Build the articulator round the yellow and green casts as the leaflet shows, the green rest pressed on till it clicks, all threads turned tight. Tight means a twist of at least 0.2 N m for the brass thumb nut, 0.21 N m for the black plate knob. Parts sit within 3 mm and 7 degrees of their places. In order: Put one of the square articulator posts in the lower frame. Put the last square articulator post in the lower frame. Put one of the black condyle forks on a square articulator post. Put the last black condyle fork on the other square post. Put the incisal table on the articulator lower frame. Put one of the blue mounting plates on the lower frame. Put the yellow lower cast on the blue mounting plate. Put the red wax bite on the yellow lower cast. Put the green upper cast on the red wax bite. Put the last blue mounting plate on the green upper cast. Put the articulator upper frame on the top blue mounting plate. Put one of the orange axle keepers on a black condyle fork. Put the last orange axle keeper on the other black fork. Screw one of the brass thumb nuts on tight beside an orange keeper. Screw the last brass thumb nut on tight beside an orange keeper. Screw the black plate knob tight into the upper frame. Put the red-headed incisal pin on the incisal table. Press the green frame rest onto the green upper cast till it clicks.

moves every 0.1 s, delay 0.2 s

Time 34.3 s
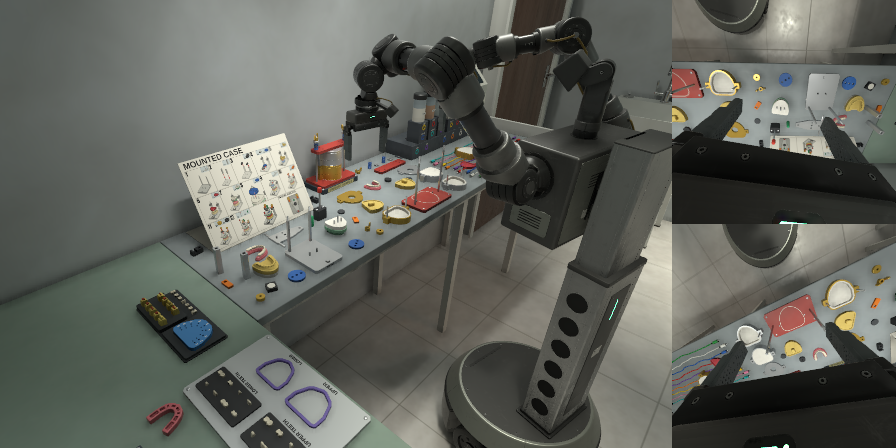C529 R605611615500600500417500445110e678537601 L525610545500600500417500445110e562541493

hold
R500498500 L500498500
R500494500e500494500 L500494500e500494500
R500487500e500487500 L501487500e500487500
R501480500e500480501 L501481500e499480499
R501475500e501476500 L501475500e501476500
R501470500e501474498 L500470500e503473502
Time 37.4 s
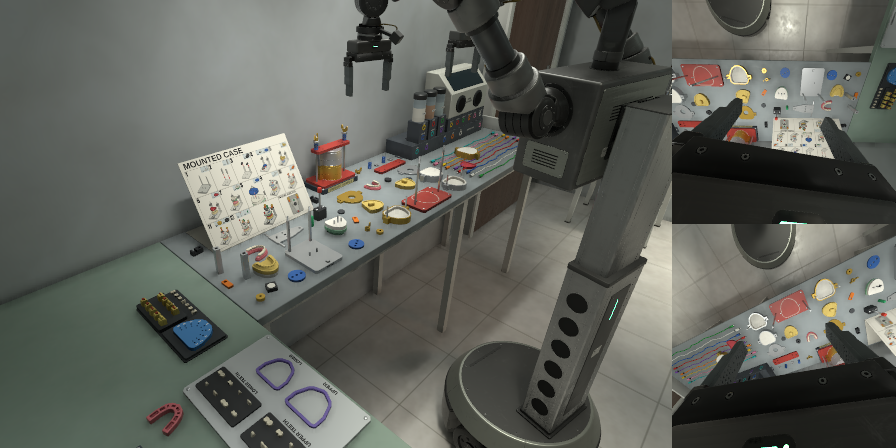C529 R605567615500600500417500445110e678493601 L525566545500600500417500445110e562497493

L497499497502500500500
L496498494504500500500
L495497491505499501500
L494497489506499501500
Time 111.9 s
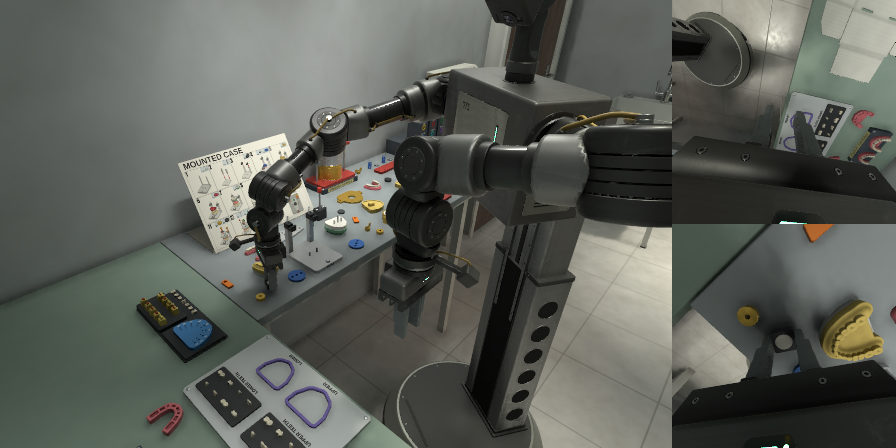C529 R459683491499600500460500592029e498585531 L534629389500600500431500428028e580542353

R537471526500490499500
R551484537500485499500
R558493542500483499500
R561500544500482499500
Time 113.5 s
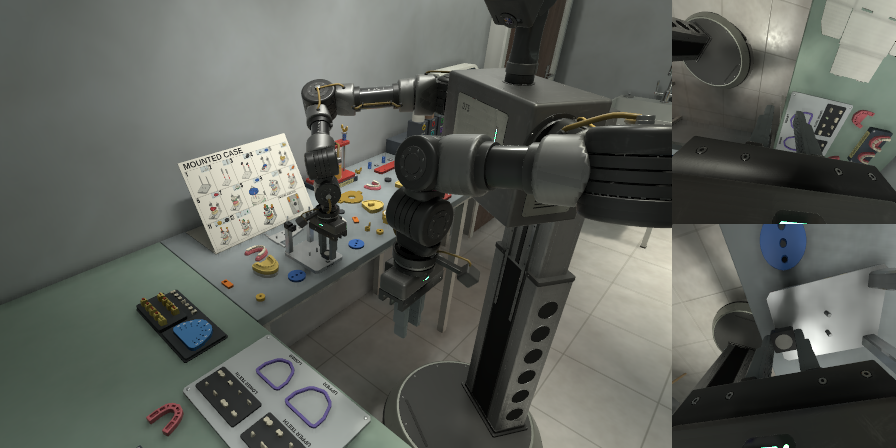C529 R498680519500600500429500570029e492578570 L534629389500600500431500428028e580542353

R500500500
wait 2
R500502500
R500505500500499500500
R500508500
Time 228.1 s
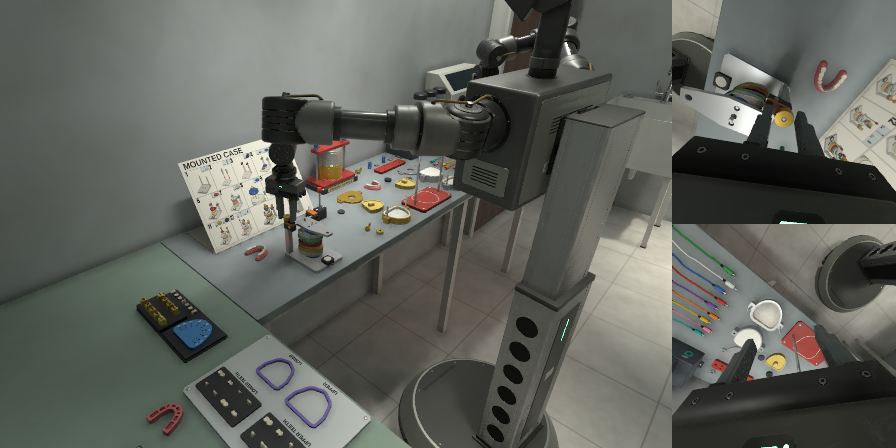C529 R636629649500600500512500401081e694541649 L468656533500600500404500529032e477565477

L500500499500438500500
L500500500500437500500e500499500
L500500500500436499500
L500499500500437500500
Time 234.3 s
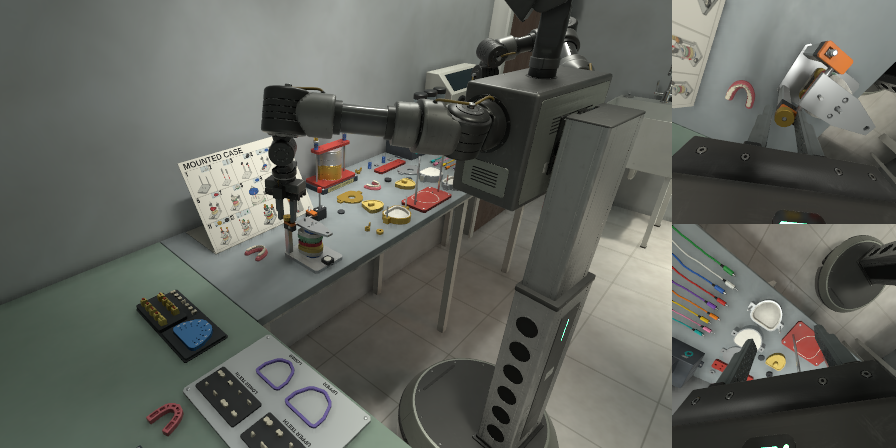C529 R636629649500600500512500401081e694541649 L467657533500600500597500477031e478562479

L500499500500442500500
L501499500500442500500
L501501500500441500500
L500500500500442500500
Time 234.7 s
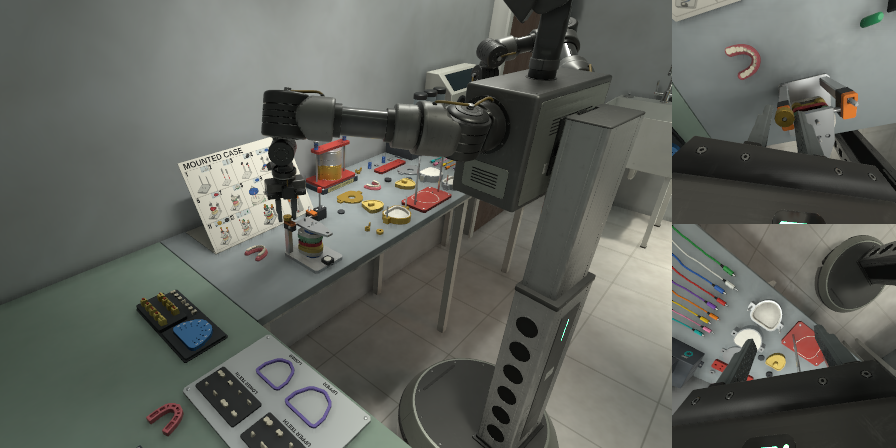C529 R636629649500600500512500401081e694542649 L468657533500600500586500551031e477563478

L500500500500442500500
L500500500500442500500e500502500
L500500500500442500500e500496501
L500500500500442500500
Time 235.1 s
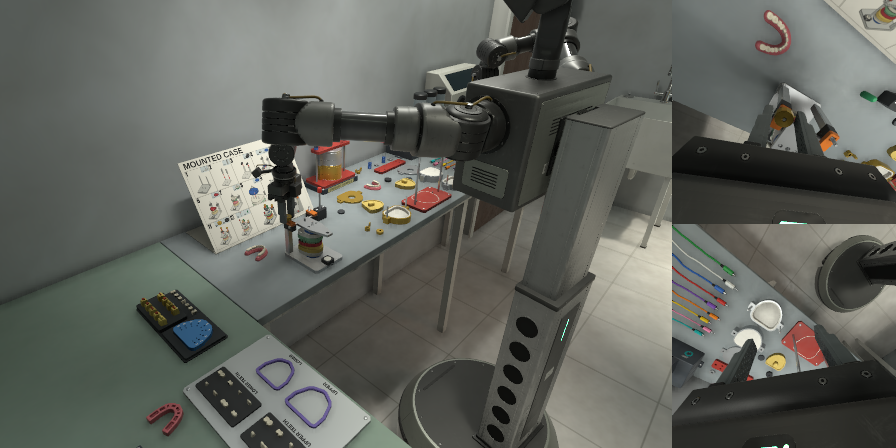C529 R636629649500600500512500401081e694542649 L467657533500600500518500598031e477566477

L500499500500442500500
L501501499500442500500e500504499
L500500500500442500500e500495501
L500500500500442500500
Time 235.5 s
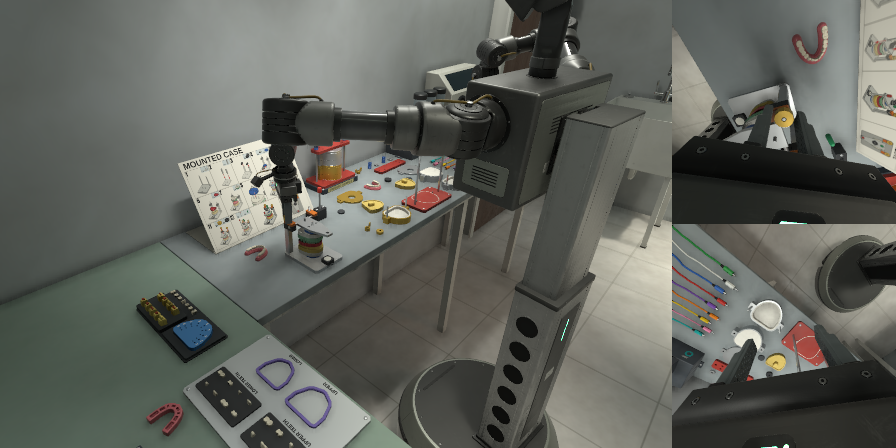C529 R636629649500600500512500401081e694541649 L468657533500600500453500588031e477566477

L500499500500442500500
L500500500500453500469
L500500500500474500500
L500500500500491499500
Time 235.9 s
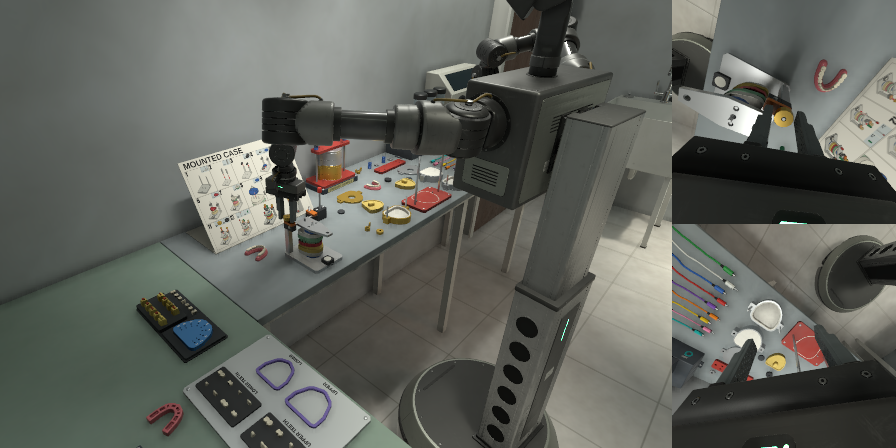C529 R636629649500600500512500401081e694541649 L468657533500600500405500531031e477566477

hold
L500500500500500500500
hold
L500500500500511500500e500494501
L500500500500529500500
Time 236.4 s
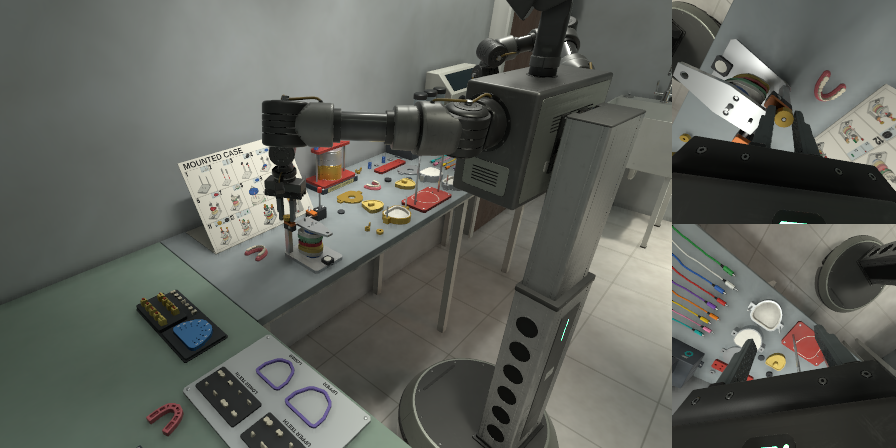C529 R636629649500600500512500401081e694541649 L468657533500600500404500528024e477567477

L500500500500545500500
L500500500500552500500
L500500500500553500500
L500500500500553500500
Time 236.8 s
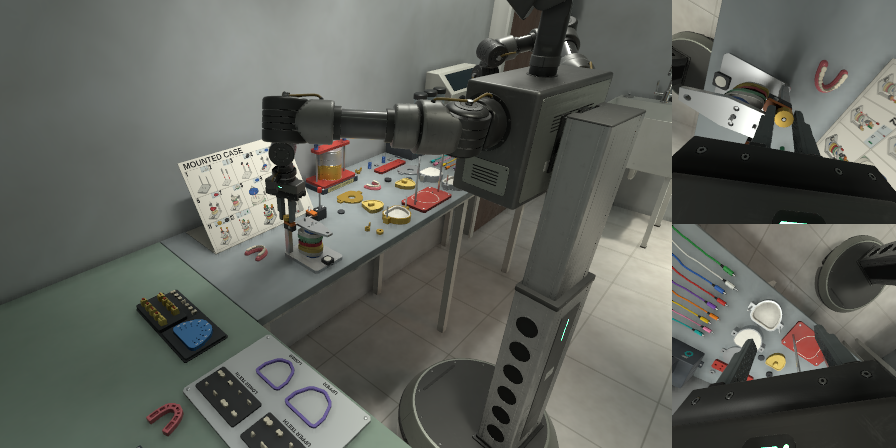C529 R636629649500600500512500401081e694541649 L468657533500600500422500563024e477565478

L500500500500554500500e501492503
L500500500500554500500
L500500500500554500500
L500500500500553500500
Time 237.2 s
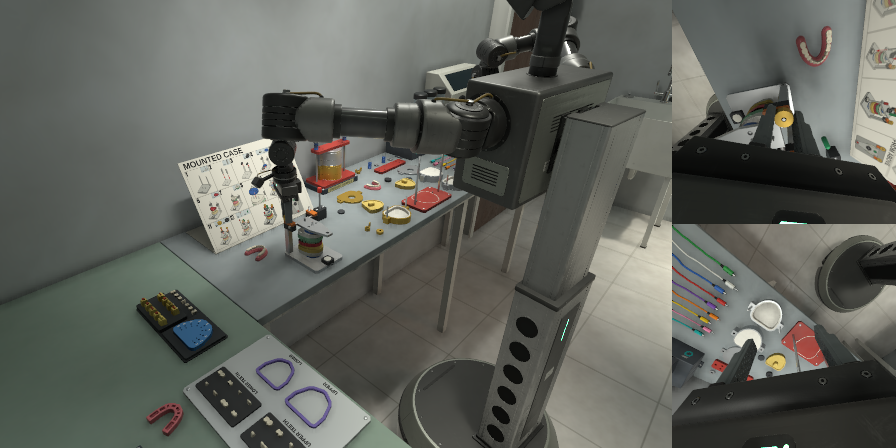C529 R636629649500600500512500401081e694541649 L468657533500600500490500599024e478562479

L500500500500553500500
L500500500500553500500e501491503
L500500500500552500500
L500500500500550500500e500499500
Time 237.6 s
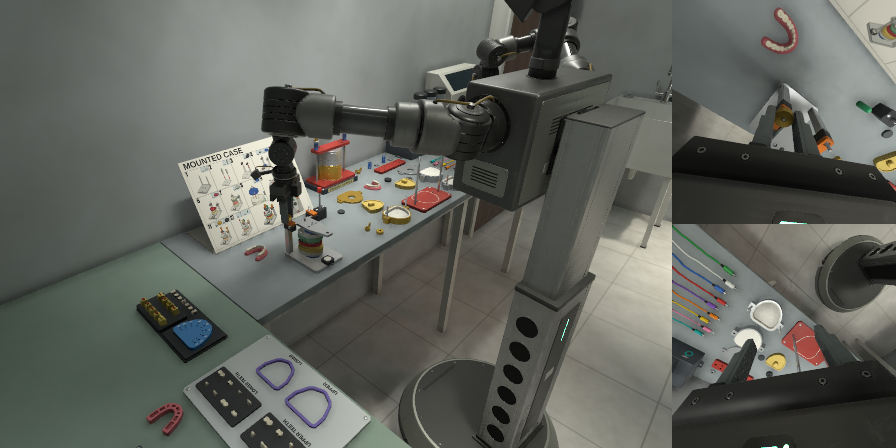C529 R636629649500600500512500401081e694541649 L468657533500600500548500588024e478560480

L500500499500547500500
L500500499500546500500
L500500499500546500500
L500500500500547500500
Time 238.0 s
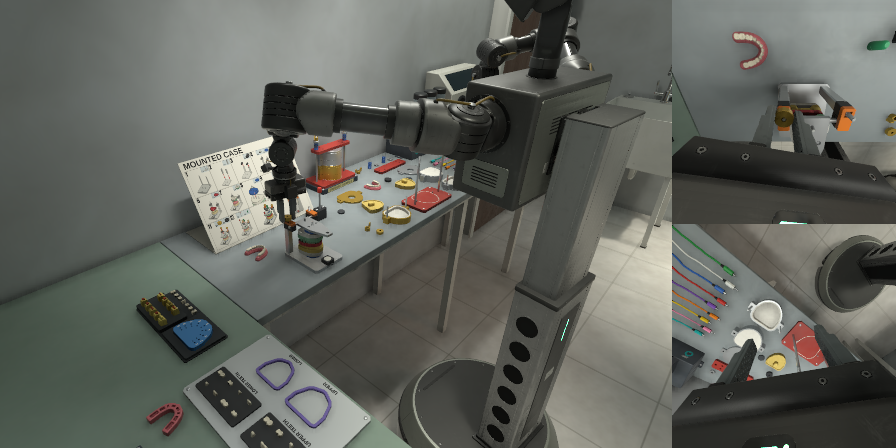C529 R636629649500600500512500401081e694541649 L468657533500600500591500541025e478560480

L500500500500538500500e499505497
L500500500500522500500
hold
hold
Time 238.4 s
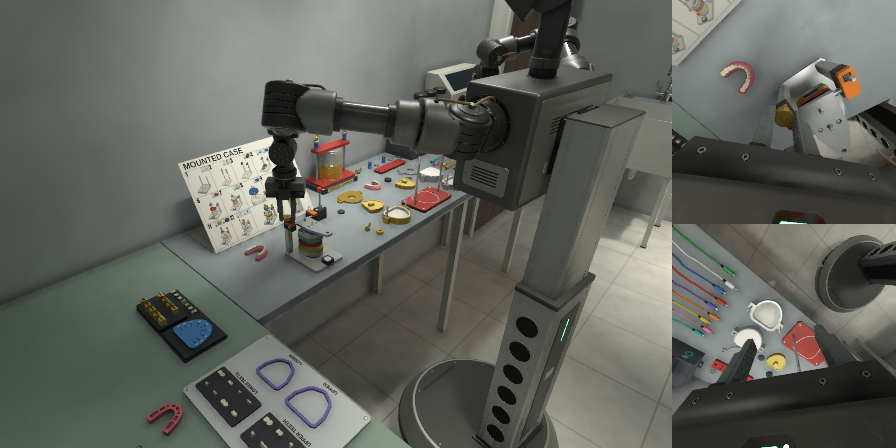C529 R636629649500600500512500401081e694541649 L468657533500600500599500490024e478561479

hold
L500500500500501500510
L500500500500501500508
hold
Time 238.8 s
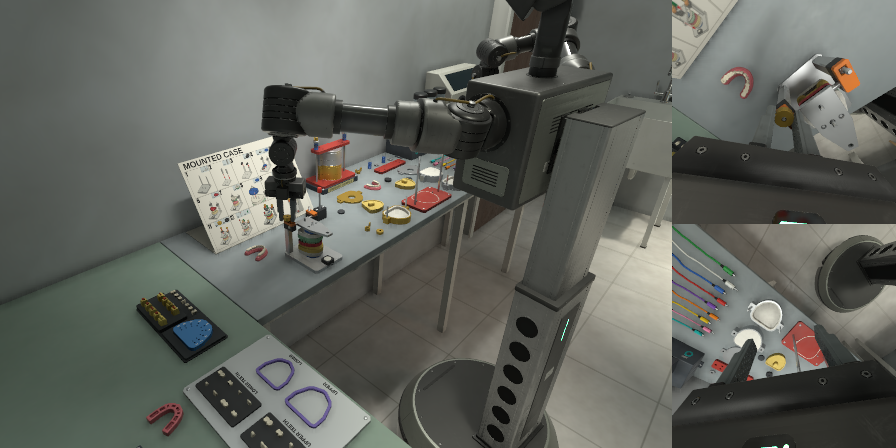C529 R636629649500600500512500401081e694541649 L468657533500600500599500486024e478561479

hold
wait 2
L500499500500500500468
hold
hold
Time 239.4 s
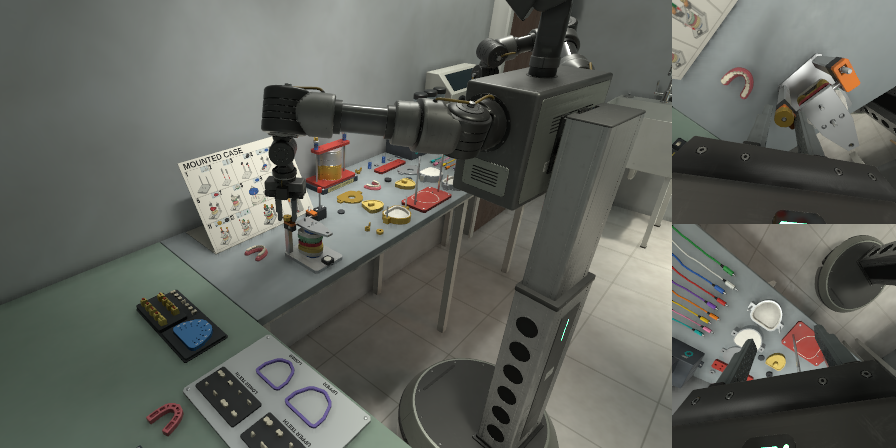C529 R636629649500600500512500401081e694541649 L468657533500600500599500486026e478561479

hold
L500500500500509500500
L500500500500525500500
L500500500500530500500
L500499500500521500500
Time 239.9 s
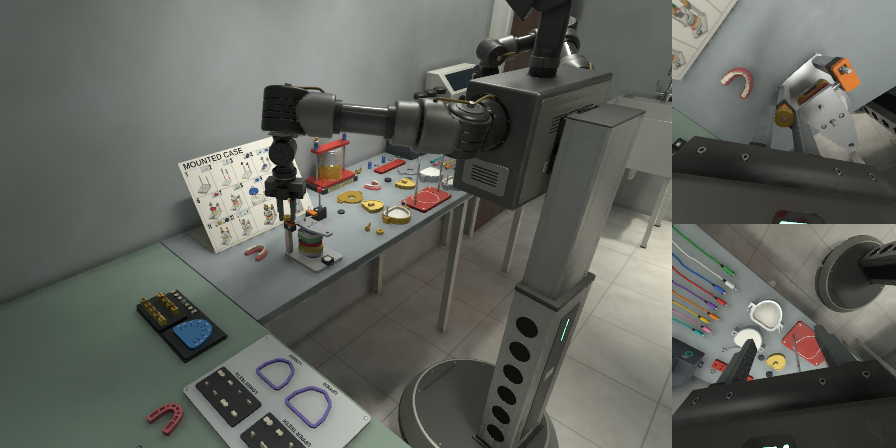C529 R636629649500600500512500401081e694541649 L468657533500600500598500480024e478561480

hold
hold
hold
hold
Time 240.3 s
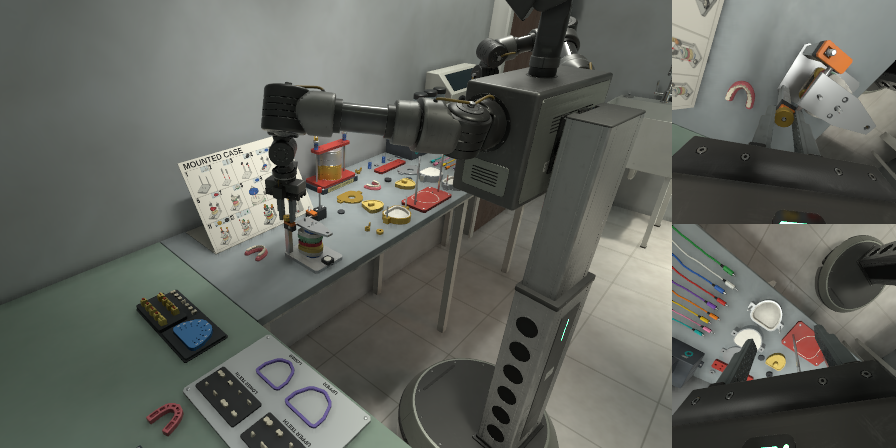C529 R636629649500600500512500401081e694541649 L468657533500600500590500457024e478560480

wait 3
L500499500500512500500
L500499500500522500500
L500499500500521500500
hold
hold
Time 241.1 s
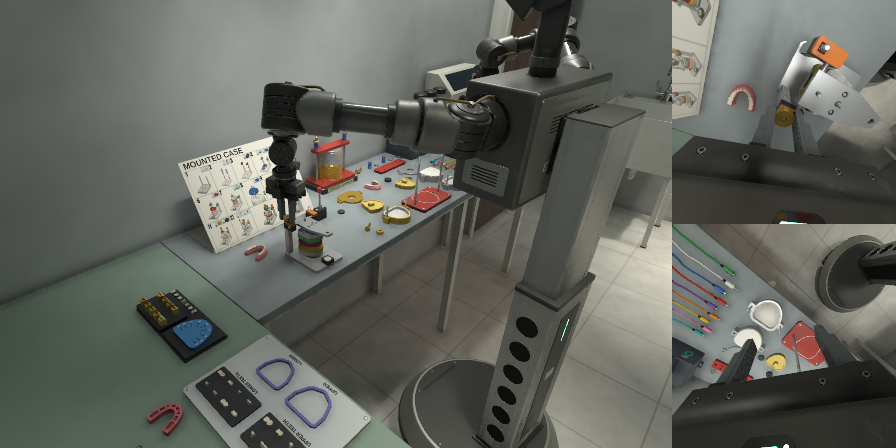C529 R636629649500600500512500401081e694541649 L468657533500600500582500443024e478560480

hold
L500499500500501500510
L500499500500501500507
hold
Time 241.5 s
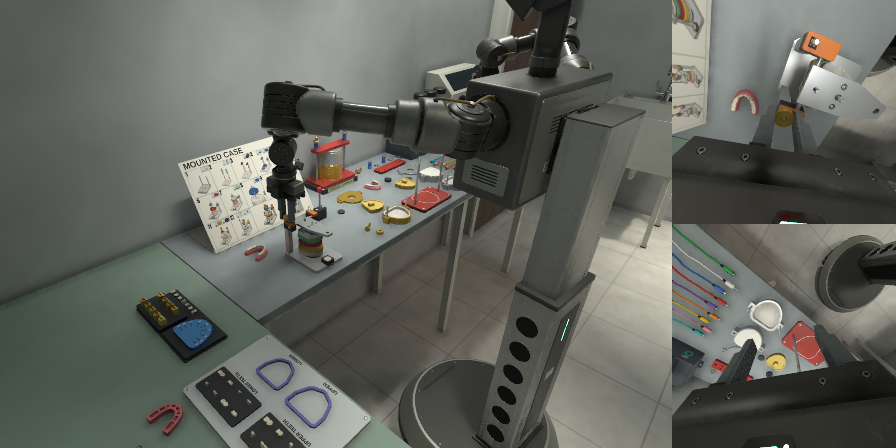C529 R636629649500600500512500401081e694541649 L468657533500600500579500439024e478560480

hold
hold
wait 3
L500500499
hold
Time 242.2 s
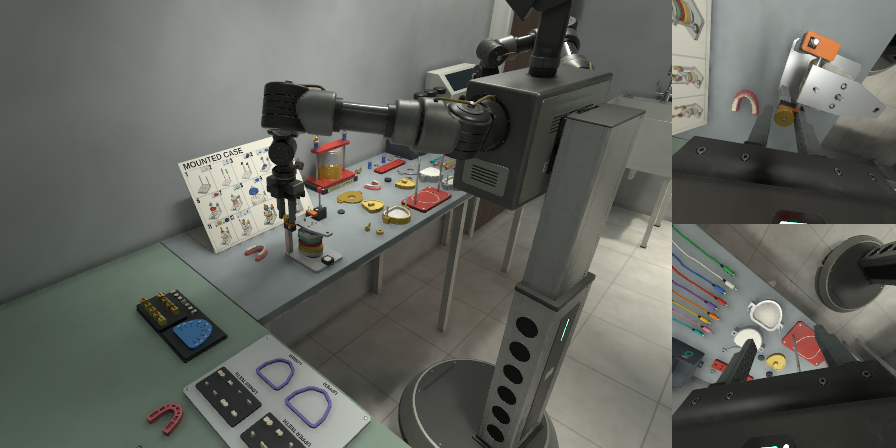C529 R636629649500600500512500401081e694541649 L468657533500600500579500438031e478559480

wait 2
L502492501
L507484503500499500500
L521478509501493500500e502487501
L538478516500486500514e503485510
L554484523500480500500
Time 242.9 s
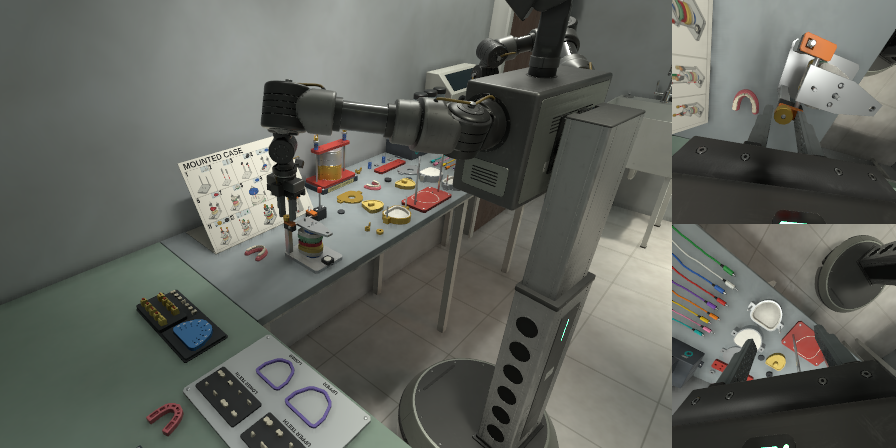C529 R636629649500600500512500401081e694541649 L470652534500600500581500441031e478557479

L565490529500476500500
L570499531500474499500
L571507531500473499500
L569517529500473499500e511509559
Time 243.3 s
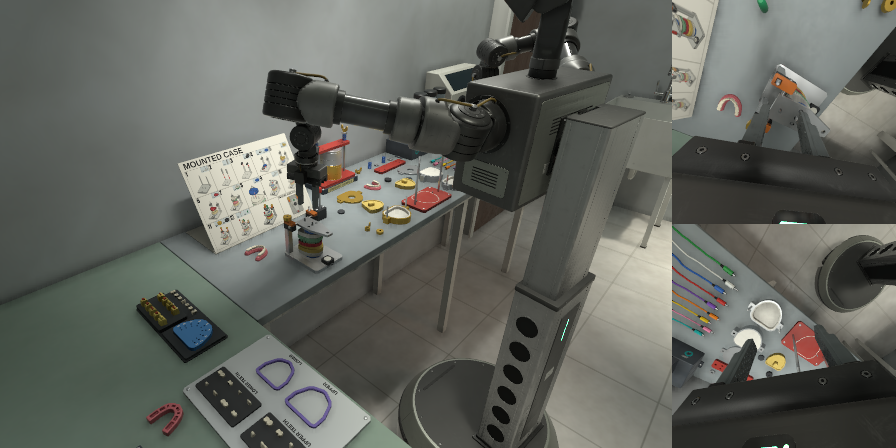C529 R636629649500600500512500401081e694541649 L493648544499600500594501466045e479554490

L568524529500473499500e516514565
L565531528500474499500
L563536527500474500500
L558540525500475500500
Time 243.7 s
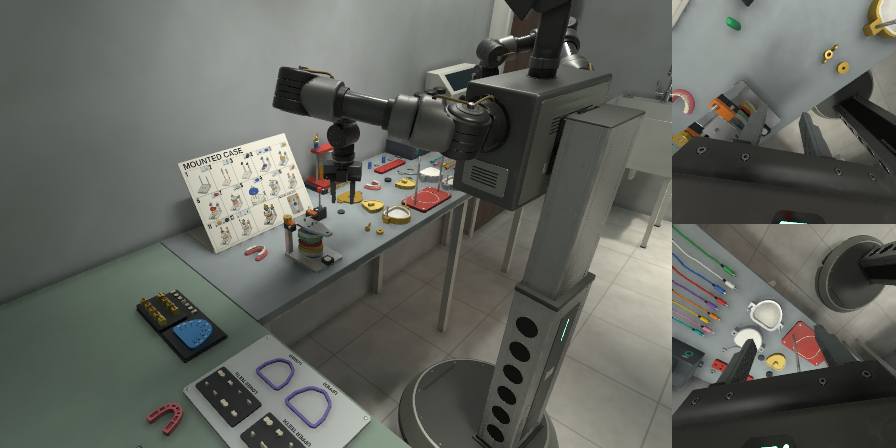C529 R636629649500600500512500401081e694541649 L515654554500600500600500496045e484559513

L552541522500477500500
L538541516501483499500
L525540511501489500500
L511532505e511526512
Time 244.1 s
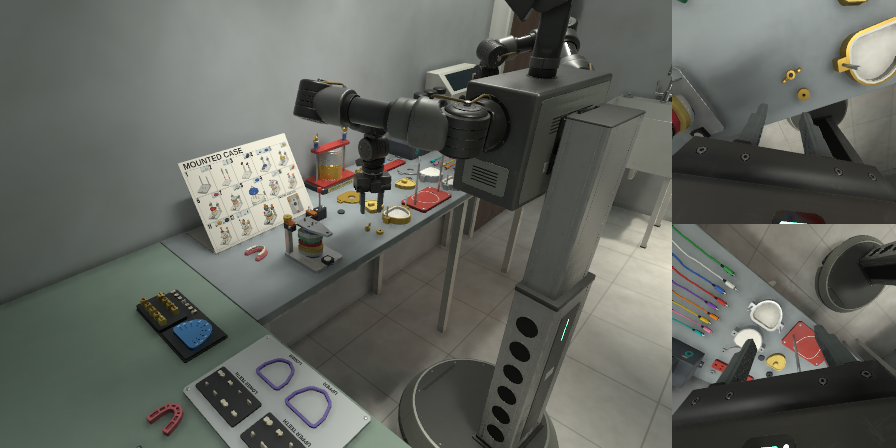C529 R636629649500600500512500401081e694541649 L537669563500600500596500527045e494574534

L505524502e506517506
L501513500e502509501
Le500502500
hold
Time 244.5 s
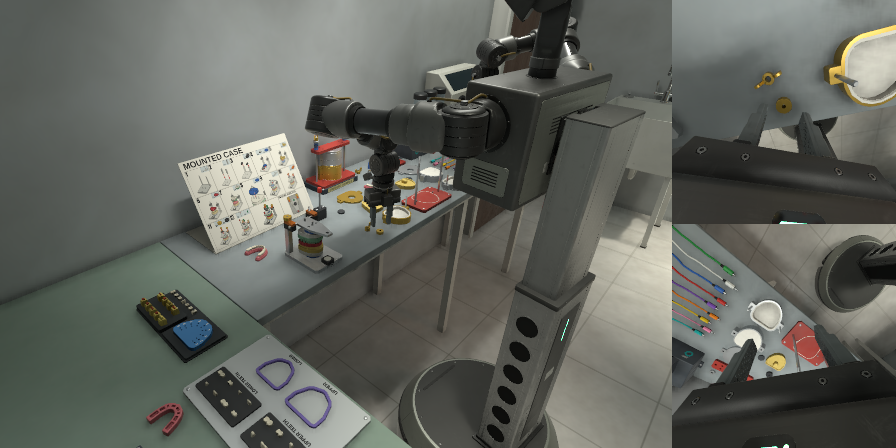C529 R636629649500600500512500401081e694541649 L542681566500600500594500533045e498582537

hold
hold
hold
L500508500
